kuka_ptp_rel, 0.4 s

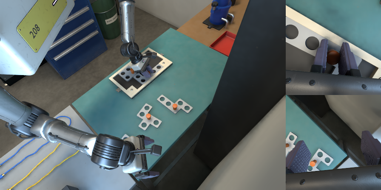R joints -21 -9 11 125 13 -72 149, 346 -233 209, 55 15 -82, 26 -97 0, 94. L joints 26 50 -104 99 -24 -44 -80, 263 257 41, 50 -16 -85, -30 -95 0, 23. Torso joints 630. Base. Camera 420 -378 820, -18 52 -83, 98 14 -12

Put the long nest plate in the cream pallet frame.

R: PTP_REL {A1 -0.08, A2 0.00, A3 0.00, A4 0.05, A5 0.01, A6 0.00, A7 -0.01}
L: PTP_REL {A1 -0.14, A2 -0.23, A3 0.00, A4 -0.21, A5 0.00, A6 -0.08, A7 0.08}
L: GRIP(39.7)
